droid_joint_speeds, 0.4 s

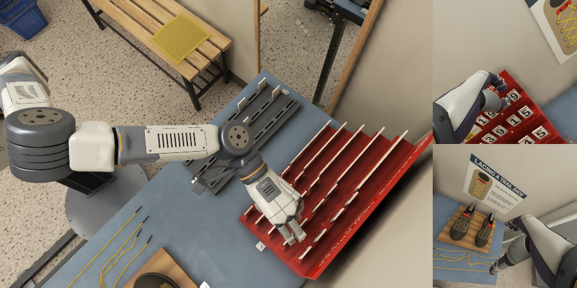R joints 125 18 -83 94 -91 96 -104, 498 6 506, 0 0 -100, 100 0 0, 96, tips 15 -12 123, 21 106 124, 4 106 125, -13 107 122, -28 104 102. L joints 117 5 126 83 -50 -57 -110, 674 526 287, 44 4 -90, -90 -5 -44, 17, tips 16 -44 123, 21 -76 125, 4 -75 125, -9 -33 67, -20 -33 62. Torso joints 723. Base. Camera 713 439 990, -37 10 -92, 55 82 -13

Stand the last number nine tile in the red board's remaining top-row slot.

[0.00, 0.00, 0.00, 0.00, 0.00, 0.00, 0.00, 0.00, 0.000, 0.000, 0.000, 0.000, 0.000, 0.000, 0.000, 0.000, 0.000, 0.000, 0.000, 0.000, 0.000, 0.000, 0.000, 0.04, -0.04, -0.02, 0.15, 0.03, -0.08, -0.08, 0.31, -0.002, 0.106, 0.003, 0.000, -0.049, 0.000, 0.000, -0.049, 0.000, -0.010, -0.145, 0.136, -0.020, -0.124, 0.111, 0.000, 0.000, 0.000, 0.000]
